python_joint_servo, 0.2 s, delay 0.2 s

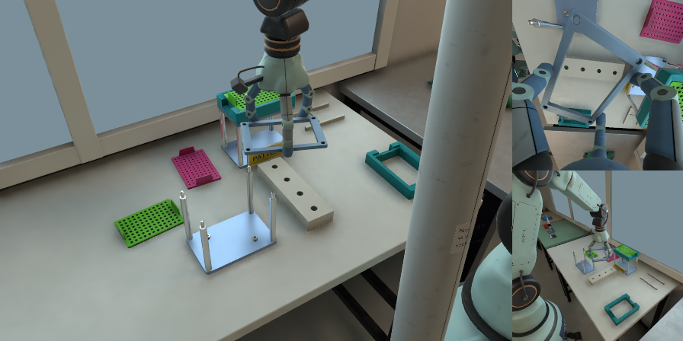R joints -32 12 109 -6 52 44, 367 224 175, 1 -1 -100, 99 -15 1, 109, tips 0 -76 145, 47 32 149, -44 33 148. Torso joints 272. Base. Camera -291 432 634, 75 -18 -64, -25 -97 -2
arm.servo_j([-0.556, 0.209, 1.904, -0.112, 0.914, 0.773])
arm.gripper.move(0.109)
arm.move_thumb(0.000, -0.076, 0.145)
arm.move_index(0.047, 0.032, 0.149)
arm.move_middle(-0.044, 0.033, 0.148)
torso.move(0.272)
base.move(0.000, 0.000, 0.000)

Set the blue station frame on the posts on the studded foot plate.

arm.servo_j([-0.761, 0.256, 1.906, -0.140, 0.880, 0.741])
arm.gripper.move(0.094)
arm.move_thumb(0.000, -0.052, 0.148)
arm.move_index(0.042, 0.017, 0.148)
arm.move_middle(-0.037, 0.015, 0.146)
